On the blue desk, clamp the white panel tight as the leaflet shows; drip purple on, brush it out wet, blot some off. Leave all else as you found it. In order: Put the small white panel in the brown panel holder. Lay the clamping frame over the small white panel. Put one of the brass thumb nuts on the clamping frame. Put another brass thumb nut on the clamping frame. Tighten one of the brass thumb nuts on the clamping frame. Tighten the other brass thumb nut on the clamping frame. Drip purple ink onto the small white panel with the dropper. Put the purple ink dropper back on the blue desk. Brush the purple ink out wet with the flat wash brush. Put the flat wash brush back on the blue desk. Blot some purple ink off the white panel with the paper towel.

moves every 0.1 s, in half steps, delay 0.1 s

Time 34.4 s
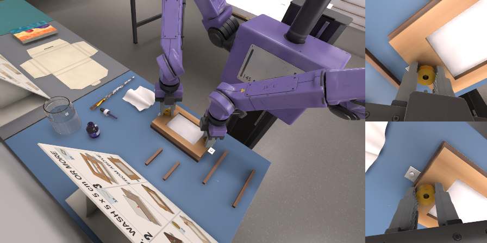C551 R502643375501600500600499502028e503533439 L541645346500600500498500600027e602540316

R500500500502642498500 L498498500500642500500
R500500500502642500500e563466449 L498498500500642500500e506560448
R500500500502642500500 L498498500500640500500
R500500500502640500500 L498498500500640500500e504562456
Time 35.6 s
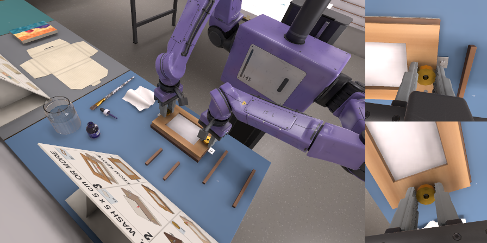C551 R502643375501600500421501438028e535522413 L541645346500600500561500421027e605570295

R500500500502640500500e538508471 L498498500500642500500
R500498500502638500500 L498498500500638500500
R500498500502622500500 L498498500500622500500e501544494
R500498500502600500500 L498498500500600500500
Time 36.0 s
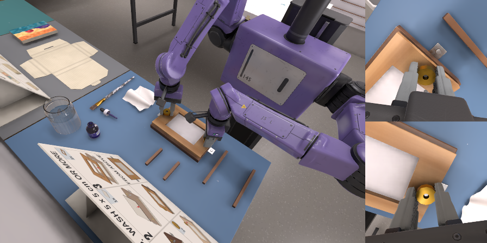C551 R502643375501600500403501524028e545523406 L541645346500600500475500403027e605581293

R500498500500564500500 L498498500500564500500
R500498500500532500500
L498498500500510500500
hold
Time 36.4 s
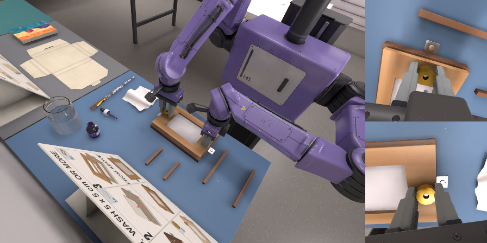C551 R502643375501600500414501550028e548524404 L541645346500600500449500414027e605583293

hold
hold
R500498500500500500514 L498498500500498500515
hold
hold
